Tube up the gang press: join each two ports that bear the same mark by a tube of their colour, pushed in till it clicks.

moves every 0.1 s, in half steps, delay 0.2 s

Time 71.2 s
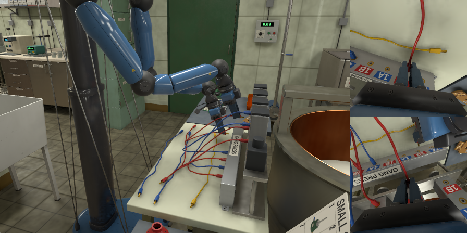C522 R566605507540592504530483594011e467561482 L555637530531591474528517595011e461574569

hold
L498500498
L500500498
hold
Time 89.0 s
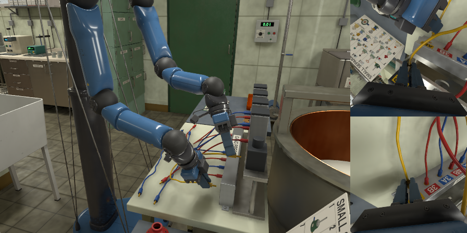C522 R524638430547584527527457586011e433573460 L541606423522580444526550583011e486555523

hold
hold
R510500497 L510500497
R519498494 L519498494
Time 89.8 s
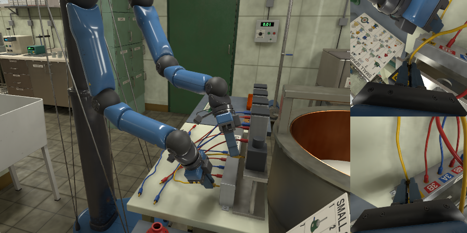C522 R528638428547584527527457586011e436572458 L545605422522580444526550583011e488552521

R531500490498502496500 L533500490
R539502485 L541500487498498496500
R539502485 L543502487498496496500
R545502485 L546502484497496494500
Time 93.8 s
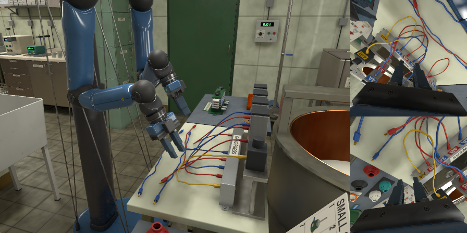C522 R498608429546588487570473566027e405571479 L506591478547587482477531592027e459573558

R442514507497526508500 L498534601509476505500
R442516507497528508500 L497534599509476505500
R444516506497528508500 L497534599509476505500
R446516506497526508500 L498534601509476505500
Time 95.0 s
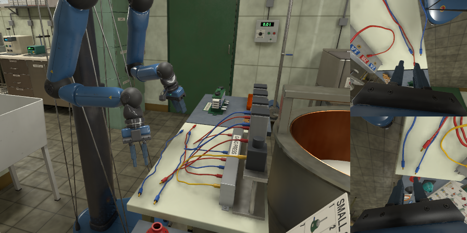C522 R467623433512592463599492514027e384564482 L504614544533592521428510568027e437568595

R498548500501522508500 L499586524505476507500
R500538500501518506500 L501574508503482506500
R498524500502512504500 L500550500502488504500
R498512500502506502500 L498526498
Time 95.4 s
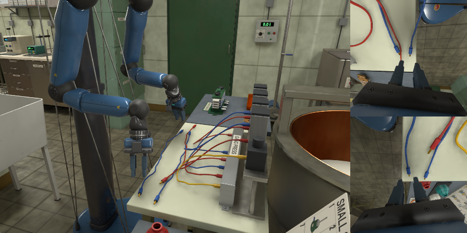C522 R465634433500593462600498495027e389567478 L503631556522593531415502552027e433568592

hold
R500500502
hold
L500500500
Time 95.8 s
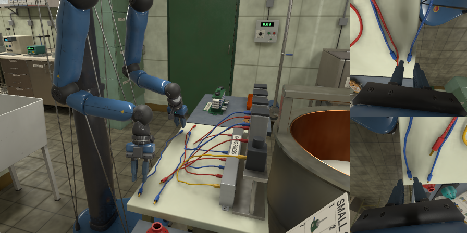C522 R465638433495593463599500489027e392568477 L503638556518592533412500548027e435569590

hold
hold
R502514496500498500495 L500514500500496500495
R501530494500496500500 L500530500500494500500
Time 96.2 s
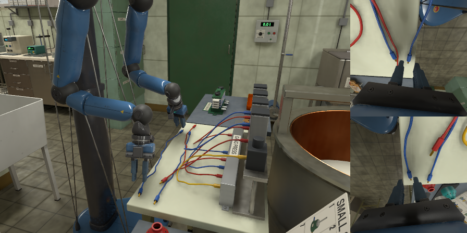C522 R465638433496593463599500489027e392568477 L503638556518593533412500548027e435569590

R502538496500496500500 L502538500
R500538498 L500536500
R500530498 L500528500
R500518500 L500518500
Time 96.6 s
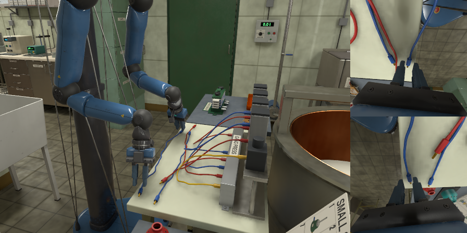C522 R465643432496593463600500491022e393569477 L504643556517592534411500546022e436570588

R500508500 L500508500
hold
hold
R500500500500500500478 L500502500500498500478
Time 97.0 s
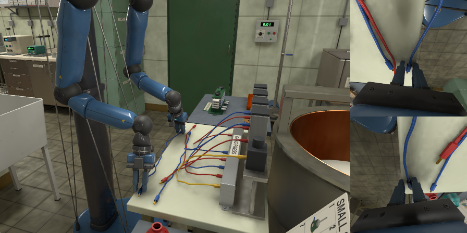C522 R465648432497593463600500491022e395569477 L504648556518592534411500546022e437570588

hold
hold
hold
hold
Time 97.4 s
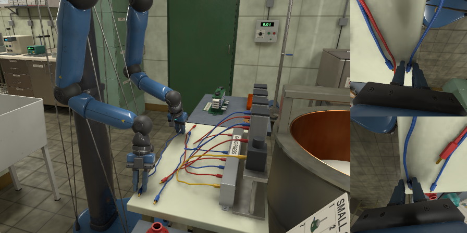C522 R465648432497593463600500491022e394569477 L504648556517592534411500545022e437570587

hold
R502498500 L502500500498502500500
R502484502500496500500 L502494498498504500500
R502464504500492500500 L500484498500508500500
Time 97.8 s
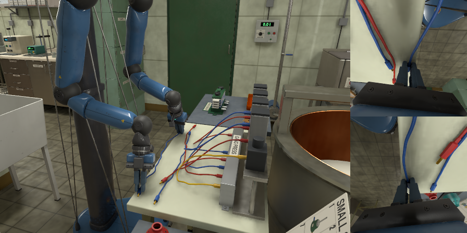C522 R465648432497593463600500491011e394569477 L503648556517592534411500545011e437570588

R505438509500486500500 L500466498500514500500
R508416513500482500500 L502450498500520500500
R514408520500478500500 L506448497500524500500
R524408529500474500500 L513452494500526500500
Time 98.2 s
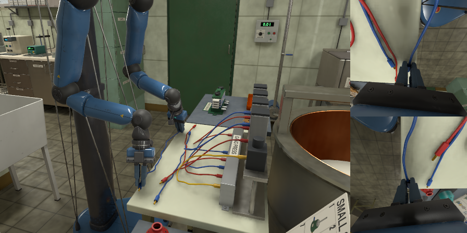C522 R466640433499593463600500497011e392568477 L504644555519593532414501551011e436570589

R537416540500474500500 L522460495502526500500
R548426549500474502500 L528466495502526500500
R559436558500472502500 L534472496500526500500
R564448563500472500500 L540478495500526500500
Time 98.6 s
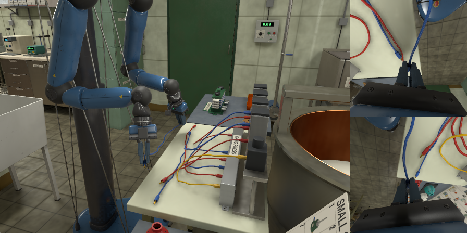C522 R471620440506593464599499515011e388567473 L506633554525593528425500566011e433569591

R568458569500474500500 L544484495500526500500
R573462574500474500500 L548486494500526500500
R573466574502474500500 L548488496500526500500
R573466574502474500500 L548490496500526498500
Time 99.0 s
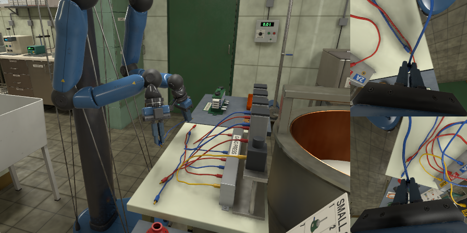C522 R484608453513593465594500535011e399571466 L515628553530593523440500580011e433569587

R571466574502474500500 L550490494500526498500
R571466574500474500500 L550490494500526500500
R571466572500476500500 L548490494500526500500
R571466572502476500500 L546490495500526500500
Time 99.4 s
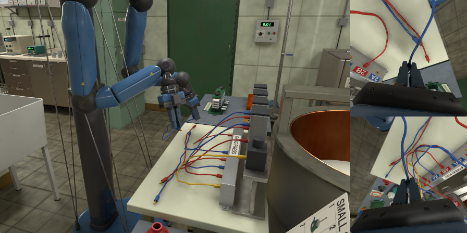C522 R500601469520593469585500553011e417574466 L525626552534593516457500590011e436571582

R571466572502474500500 L546492495500526500500
R571466572500474500500 L546496495500526500500
R571468572500474500500 L545500493500526500500
R573472572502474498500 L545504491500526498500
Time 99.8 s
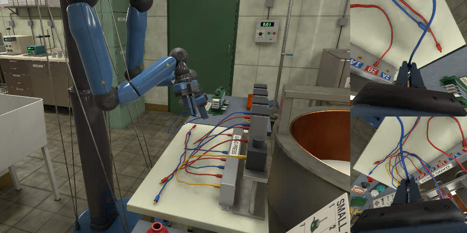C522 R516593485525593473573500568011e435573473 L536624551536593509476500597011e441572577

R579478569502474498500 L541512489500526500500
R582486565500474500500 L539518489500526500500
R587494552500474500500 L539522489500526500500
R589500540502474498500 L539526487500526500500
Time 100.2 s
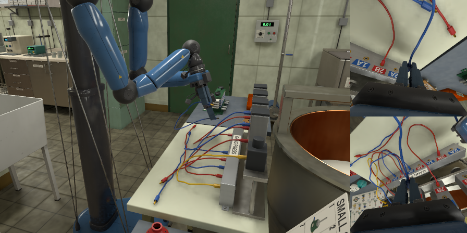C522 R532587501530593478558500581011e450568482 L546625549537593502496500600011e448573573

R589506518502476498500 L537532486500524498500
R584510498502480500500 L535536486500524498500
R579510485502482500500 L529532489500522500500
R570508480502484498500 L523526489500520500500
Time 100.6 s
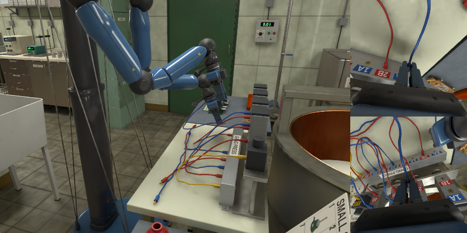C522 R552587510533593484542500591011e464561488 L554632546537593494515500599011e455574571

R548506482500488498500 L515516492500512500500
R527504489 L508508497500506500500
R509502495500498500500
hold
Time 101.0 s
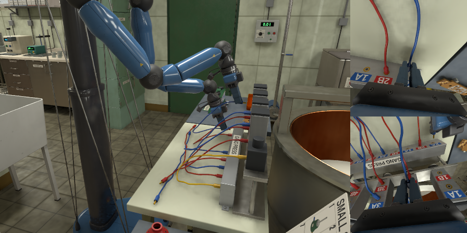C522 R566589507535593489531500595011e473556487 L560638544536593489529500596011e461574569

hold
hold
hold
R510500499 L510500497
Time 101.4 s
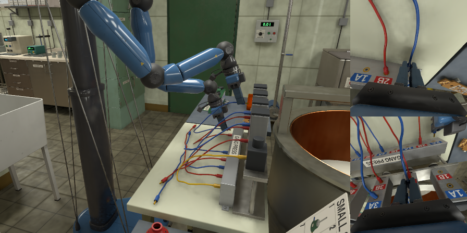C522 R568589506535593489530500595011e474555487 L560638544536593489530500595011e462574569

R520500496 L519498494
R521500493500500498500 L521498491
R519502494 L521500491
R521500493500500498500 L521500493500500498500
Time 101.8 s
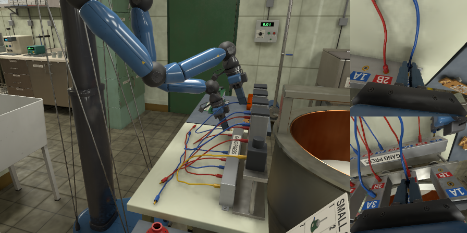C522 R570589506535593489530500595011e476554487 L563638543536593489530500595011e464573569

R521498491 L521498493
R527500491500500496500 L527500493500500496500
R535500488 L533500490
R541500487 L539500489
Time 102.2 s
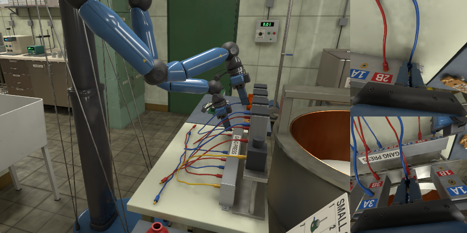C522 R573590505535593489530500596011e478552487 L565638542536593489530500595011e468573568

R545500487499500492500 L541500489497500494500
R551502484 L549500486
R554502484 L553500486
R556502483 L553500486
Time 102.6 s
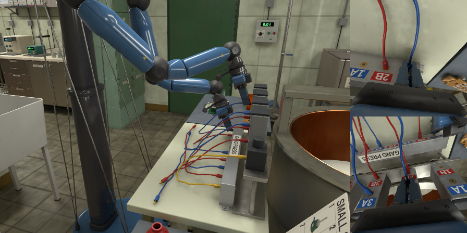C522 R574589505535593489529500596011e481549487 L566638542535593489530500595011e471572567

L553502486
hold
hold
hold
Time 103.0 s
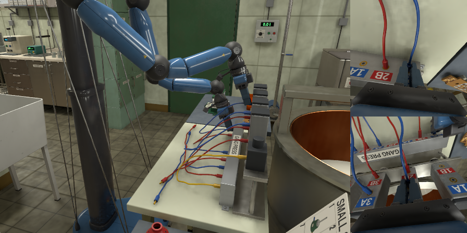C522 R575589505534593489529500596011e482548487 L567638541535593489530500595011e473572566

R525500491 L523500493
R504498496499502490516 L502498500497500490516
R500496496 L498498500
hold
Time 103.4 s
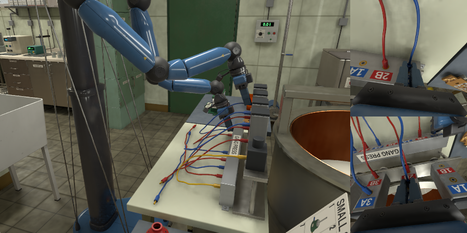C522 R575590505536593489530500596011e481550487 L567638541536593488530500595011e472572567

L502496498
hold
hold
R500500502
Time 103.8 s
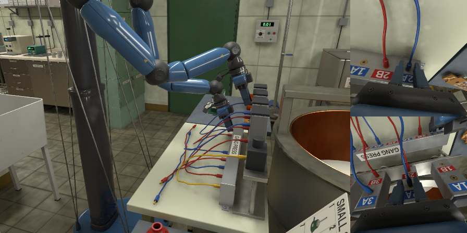C522 R575589504537592489530499595027e479552486 L567637541538592488530500595027e469573567

R492490503 L494494503
R480478504 L489486505
R464470504500504500500 L481476506
R448470504498510500500 L477464507500498500500
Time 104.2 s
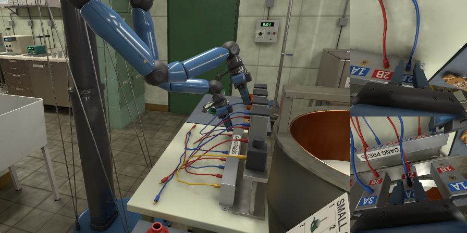C522 R574588504538592489530499595027e478552486 L567637542539591488530500595027e467573568

R432482500498520500500 L471454511502492500500
R419498495500530500500 L469446514502484500500
R412504492500534500500 L468442516500480500500
R412504492500534502500 L470438518500478500500
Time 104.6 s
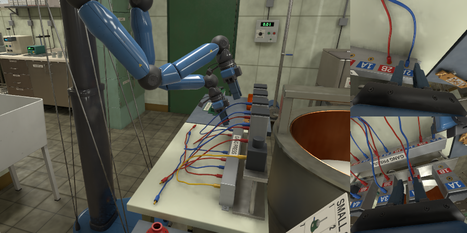C522 R561583505537592484541500591027e472557487 L561628544539591490526500597027e461574569

R414504490500532502500 L468440518500476502500
R414506490500532502500 L468444518500474502500
R418508487500534500500 L468454520500474500500
R423510481500532498500 L467468524500474500500
